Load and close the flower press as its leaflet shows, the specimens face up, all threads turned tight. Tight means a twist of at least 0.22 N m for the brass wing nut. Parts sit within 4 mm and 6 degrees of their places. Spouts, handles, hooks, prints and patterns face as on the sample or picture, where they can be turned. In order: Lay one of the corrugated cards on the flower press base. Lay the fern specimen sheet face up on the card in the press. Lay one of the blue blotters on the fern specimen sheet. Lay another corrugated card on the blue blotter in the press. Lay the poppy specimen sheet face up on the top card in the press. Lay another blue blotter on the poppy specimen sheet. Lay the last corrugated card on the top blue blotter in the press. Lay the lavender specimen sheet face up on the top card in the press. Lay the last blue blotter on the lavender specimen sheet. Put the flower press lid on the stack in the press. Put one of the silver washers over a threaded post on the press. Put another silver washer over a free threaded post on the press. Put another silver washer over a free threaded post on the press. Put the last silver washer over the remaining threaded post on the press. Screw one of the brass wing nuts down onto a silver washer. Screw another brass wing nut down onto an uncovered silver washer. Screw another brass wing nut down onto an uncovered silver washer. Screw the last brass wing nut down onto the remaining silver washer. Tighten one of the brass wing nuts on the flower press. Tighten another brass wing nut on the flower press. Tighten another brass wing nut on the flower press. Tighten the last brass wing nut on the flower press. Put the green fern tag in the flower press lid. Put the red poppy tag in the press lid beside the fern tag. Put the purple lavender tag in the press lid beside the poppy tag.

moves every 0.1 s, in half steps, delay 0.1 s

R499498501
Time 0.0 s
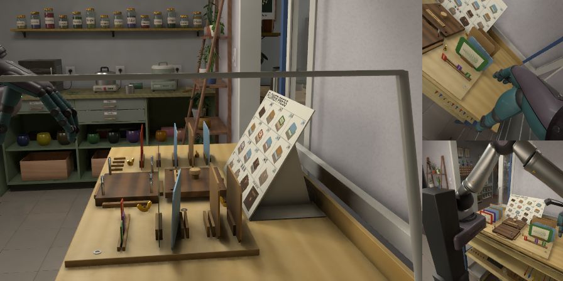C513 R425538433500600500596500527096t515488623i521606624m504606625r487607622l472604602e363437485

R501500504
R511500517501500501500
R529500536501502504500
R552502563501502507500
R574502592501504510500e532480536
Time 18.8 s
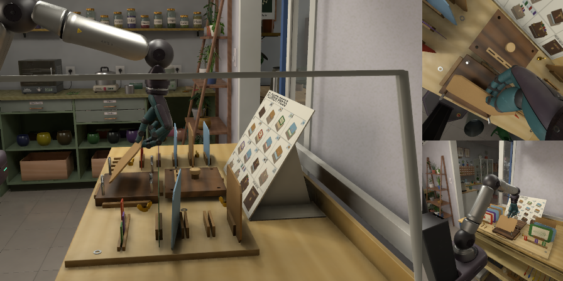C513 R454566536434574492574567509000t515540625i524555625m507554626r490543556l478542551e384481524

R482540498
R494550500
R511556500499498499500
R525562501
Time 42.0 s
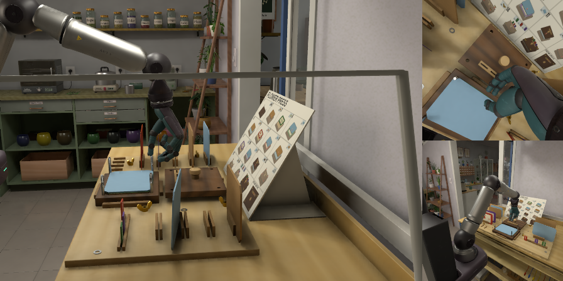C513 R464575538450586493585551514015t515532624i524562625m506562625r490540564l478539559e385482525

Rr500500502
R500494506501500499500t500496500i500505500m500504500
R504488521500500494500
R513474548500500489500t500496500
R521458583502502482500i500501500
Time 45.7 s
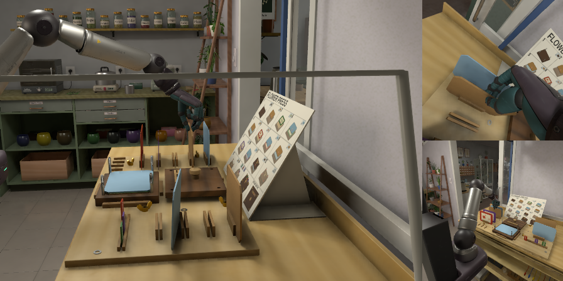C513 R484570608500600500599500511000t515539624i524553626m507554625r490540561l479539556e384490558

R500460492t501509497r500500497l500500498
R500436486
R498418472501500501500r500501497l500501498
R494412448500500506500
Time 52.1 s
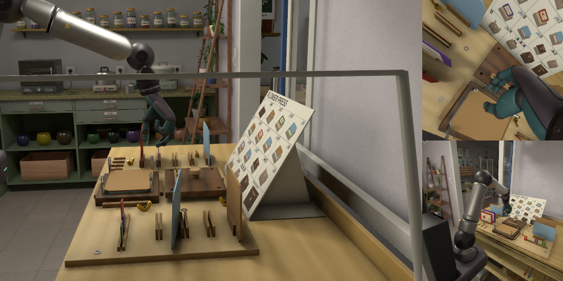C513 R457566559466594493593534511024t515527625i524567626m506566625r490540566l478539559e370473533

R448480654508500465500
R448492654507500463500
R451500646506502466500
R455504632506502469500
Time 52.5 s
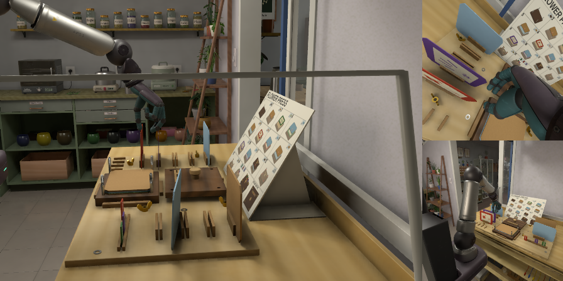C513 R450564585486599497598515512024t515527625i524567626m506566625r490540566l478539559e360470541

R464504604505500476500
R473502573505500482500
R483500541
hold
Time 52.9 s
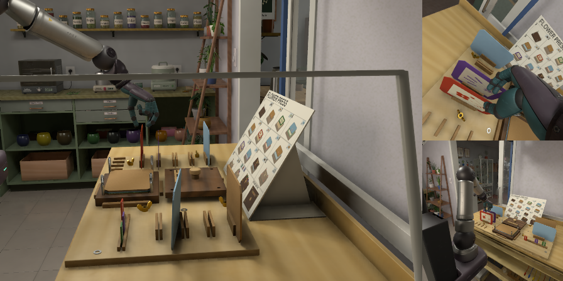C513 R445564602499600500599501512024t515527625i524567626m506566625r490540566l478539559e356471547

hold
hold
hold
R497516497t500507500i500494500m500495500
R496532498
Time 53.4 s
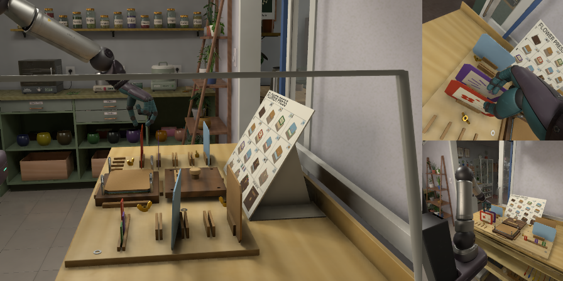C513 R444565603500600500599500511024t515527625i524566626m506566625r490540566l478539559e356471548

R496534498t500507500i500494500m500495500
R496524498t500506500i500494500m500494500
Rt500506500i500494500m500495500
R497504497t500506500i500494500m500494500
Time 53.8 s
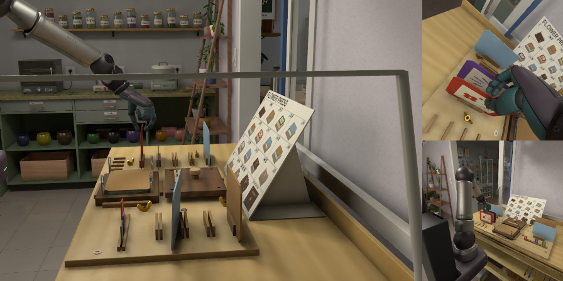C513 R444570603500600500599500511007t515536625i524558626m506558626r490540566l478539559e357472550

Rt500506500i500494500m500494500
Ri500495500m500494500
Rt500505498i499497499m500499499
Rt501510496i499496498m500498498r500500498l501500498
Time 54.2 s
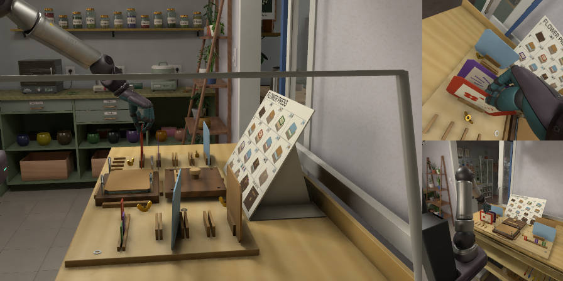C513 R444570603500600500599500511000t515539626i524553627m507553626r490540566l478539559e357472550

Rt501514494i498495497m499496497r500500497
Ri499497498l501500497
Ri499497498m500497498r500500497
Ri499497497r500500497l501500498
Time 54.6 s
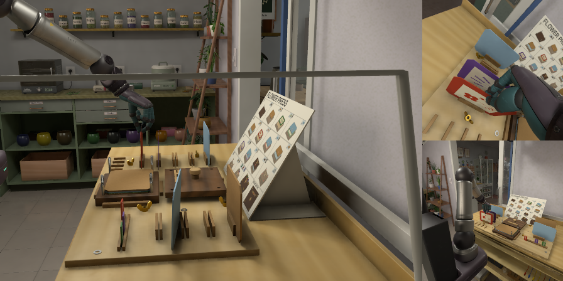C513 R444570603500600500599500511000t515540625i523551626m506553625r490540563l479539556e357472550

R499492496r500500497l500500498
R499482496
R499464493t501512496i499494498m499496498r500500497l500500498
R499442490
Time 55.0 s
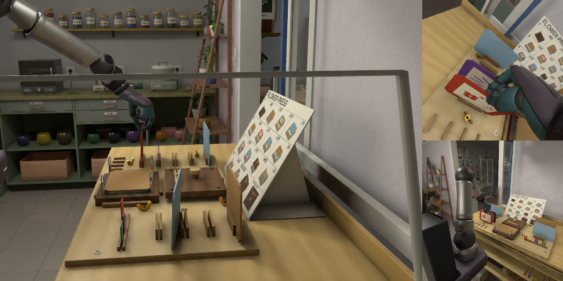C513 R444568603500600500599500511000t515542624i523554625m507554625r490540560l479539554e357471549

R501426475t501511497i499493498r500501497l500501498
R504420452
R510432421
R515450391t502511496r500501499l500501499
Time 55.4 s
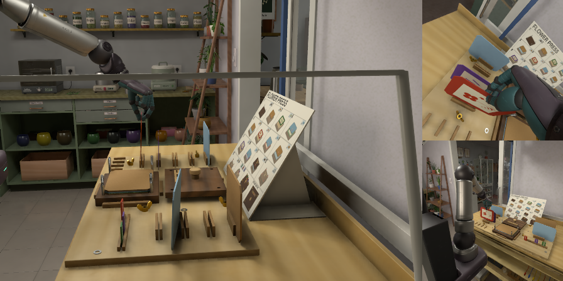C513 R445556596500600500599500511000t515542625i524553626m506554625r490541557l478540552e352468542

R523472365498502507500
R529486348498502518500
R535498340495502535500r499501499l500501499
R539506338495500552500
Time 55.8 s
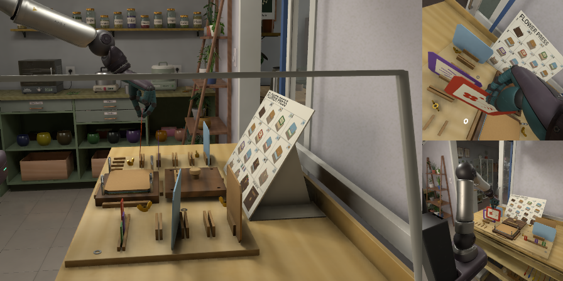C513 R450553573491600499599509510000t515542624i524553626m506554625r490542556l478541551e352467534

R539514341493498568500
R538520345494498578500
R530528361495498576500
R518536383497500566500
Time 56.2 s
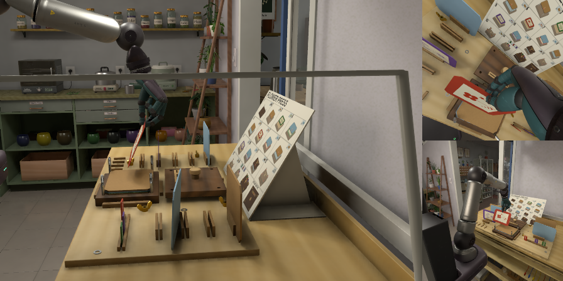C513 R455556548454588494588547509000t515542624i524553626m506554625r490542556l478542551e371474531

R505538412496500551500
R494534445498500532500
R491526470498500518500
hold
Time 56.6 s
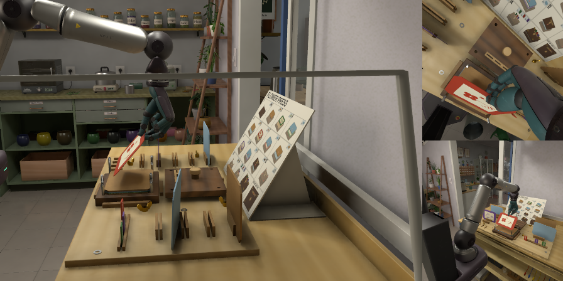C513 R455561537435575493575566508000t515542624i524553626m506554625r490542556l478542551e383481529

R494506494
hold
hold
hold
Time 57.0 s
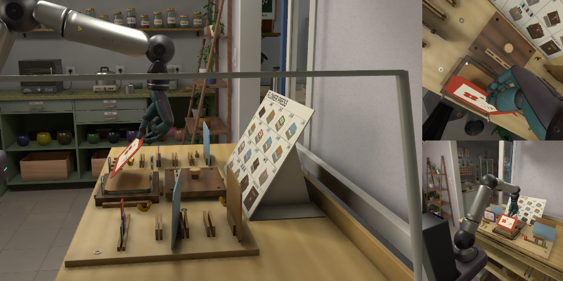C513 R455562537433574493574567508000t515542624i524553626m506554625r490542556l478542551e384481529

R493508498499498499500
R487516498496498498500
R483530500494498500500
R483540500493498498500
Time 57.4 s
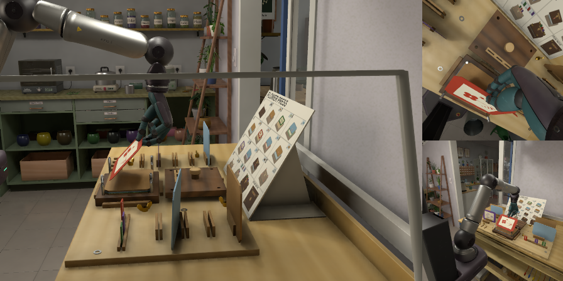C513 R454565536434574491574567507000t515542624i524553626m506554625r490542556l478542551e383481529

R494550500
R507554499
R520560500
R528564501
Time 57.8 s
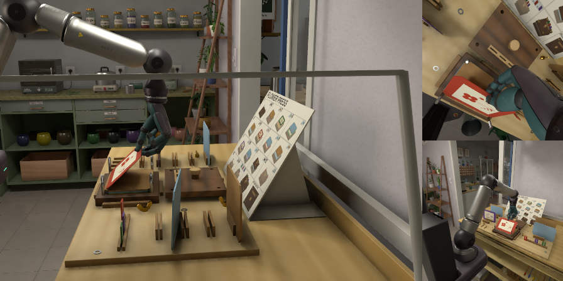C513 R454573537434574489574567506000t515542624i524553626m506554625r490542556l478542551e386483530

R527564502
R523560501
R514546500
R508532500i498492496r500501500
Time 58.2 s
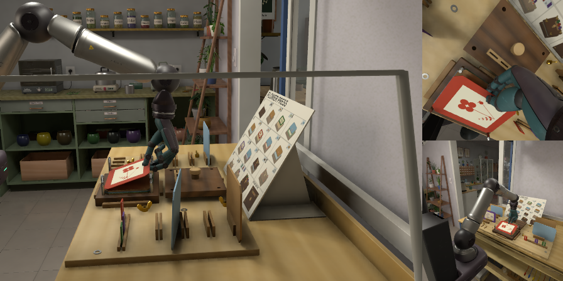C513 R458583537434574489574567506000t515542624i524555626m506555626r490542556l478542551e392489531

hold
hold
hold
R499500499
hold
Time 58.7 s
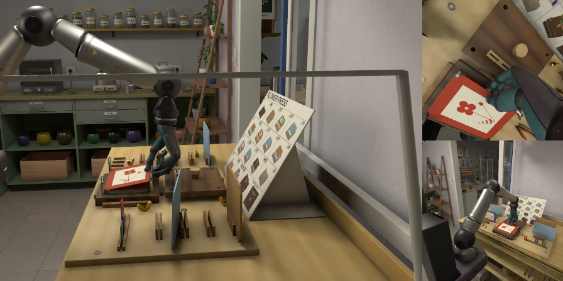C513 R459585537434574489574567506000t515542624i525555626m506556626r490543556l478542551e393490531

hold
Rt501505498i499495498m500497498
R501498499t499500500i500499500m500499500
R508498500t500498500i500502500m500502500
R517494500t500496500i500504500m500504500
R517478500500500492500t500491500i500507499m500507499r500499502l500499501
R516456499503500483500t500491499i499506499r500500504l501497503
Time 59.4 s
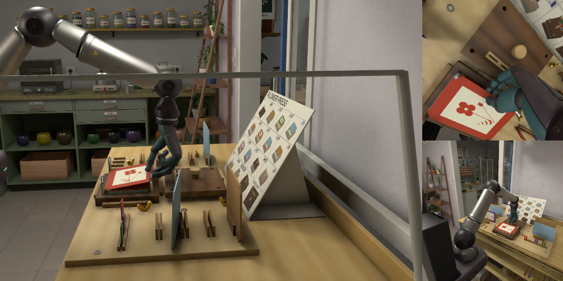C513 R461585537434575489574566506005t515538624i525559626m506559626r490543556l478542551e394491531

R508432500503500472500t500494500i499502500m500502500r500499504l500499504
R504418499505500465500t500498500m500499500r500497504l501499503
R499434499503500472500r500498504l501499506
R499462499503500483500r500499505
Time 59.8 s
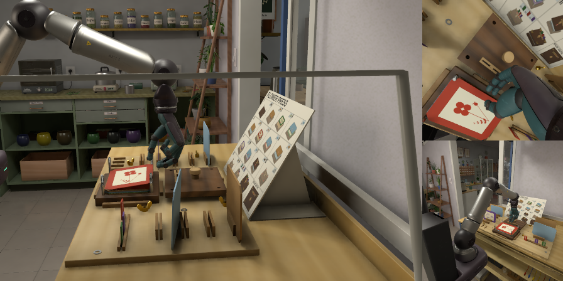C513 R463575538446584491584554508016t515531624i524562626m506562626r490541561l478540555e385482530

R499486499
hold
Rr500500501
hold
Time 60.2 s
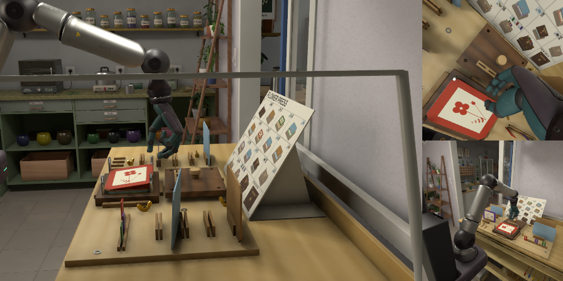C513 R463572538450586492586550508015t515531624i524562626m506562626r490540565l479539559e383481530

R492502497500500494500
R483510497502500487500
R468522495505498473500
R452534493508498462500
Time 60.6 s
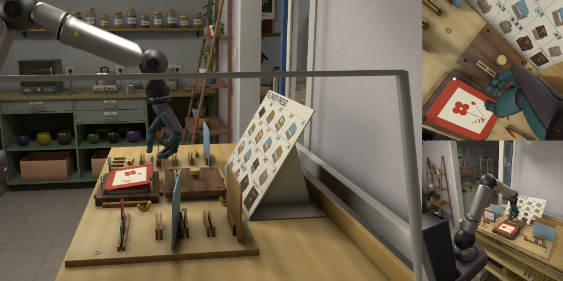C513 R462573538454588492588547508015t515531624i524562626m506562626r490540566l479539559e380478529

R445536492508498456500
R448534492508500459500
R461524493505500470500
R476514495503500483500
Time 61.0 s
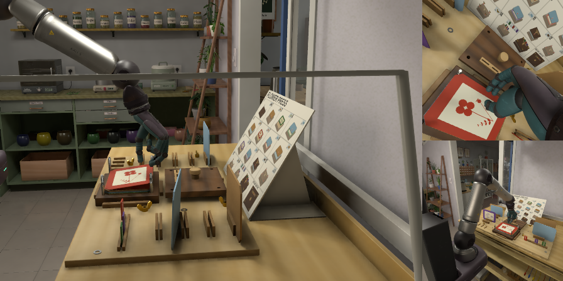C513 R455579537475597496596526511015t515531624i524562626m506562626r490540566l479539559e368472527

hold
hold
hold
R499498499
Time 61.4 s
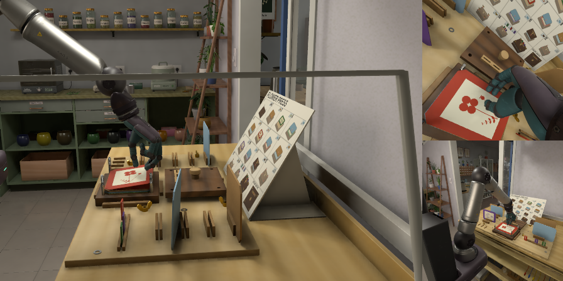C513 R454581536480598497597521511015t515531624i524562626m506562626r490540566l479539559e367471526

hold
R499502499
R496508498
R496510498
R496512498
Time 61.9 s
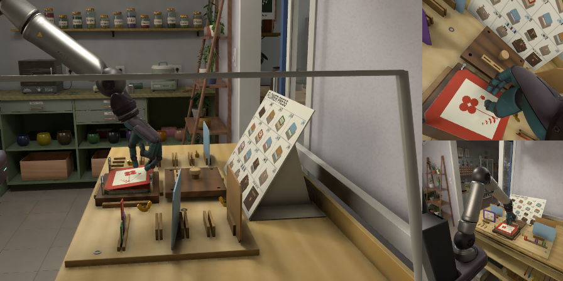C513 R453582536480598497597521511015t515531624i524562626m506562626r490540566l479539559e367472526

R496512498
R496512498
R497512500
R497512500
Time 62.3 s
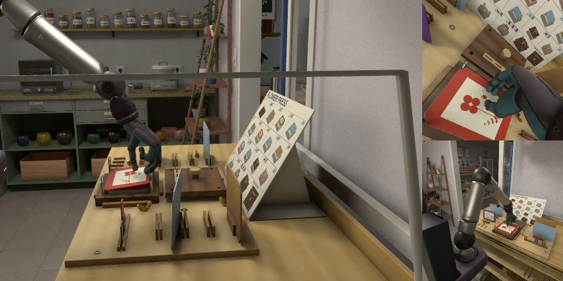C513 R453584536479598497597521511015t515531624i524562626m506562626r490540566l479539559e369472526

R497512500
R496512498
R496510498
R496510498
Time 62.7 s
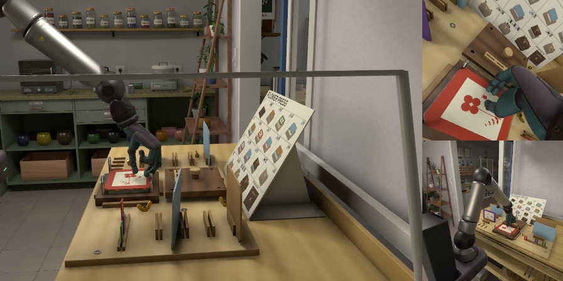C513 R453586536479598497597521511015t515531624i524562626m506562626r490540566l479539559e370473526

hold
hold
hold
R500486497
R507470499500500506500
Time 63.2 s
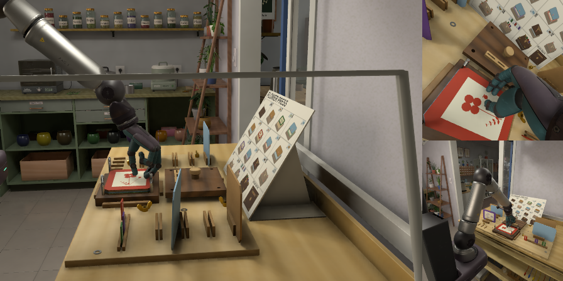C513 R453587536480598497597521511015t515531624i524562625m506562626r490540566l479539559e370473526

R528448501499500523500
R548436504496500540500
R559438504496502548500
R554450504496502545500
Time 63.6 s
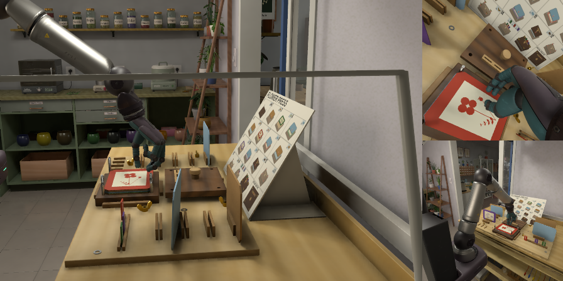C513 R457579537467594496594534511015t515531624i524562626m506562626r490540566l479539559e376476528

R534466501498502532500
R514482500
hold
hold
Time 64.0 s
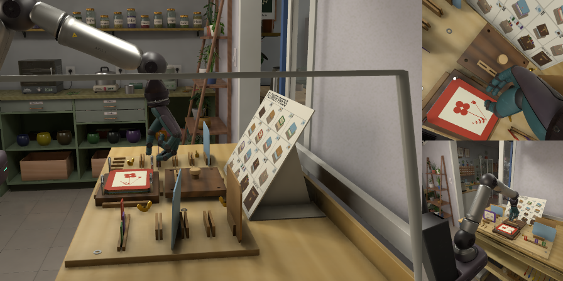C513 R463574537451587495586550509015t515531624i524562626m506562626r490540566l479539559e383481528

hold
hold
R502490484500500497500t500496500i500505500m500504500
R505482465500502492500
R514464431502504484500
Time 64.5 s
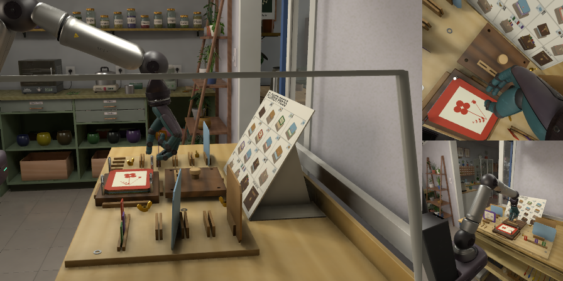C513 R463573536451587495586549509019t515530624i524564626m506564626r490540566l479539559e383480528

R521450400502506479500i500501500
R528446371502506473500
R533450352501508469500
R535464340501508466500
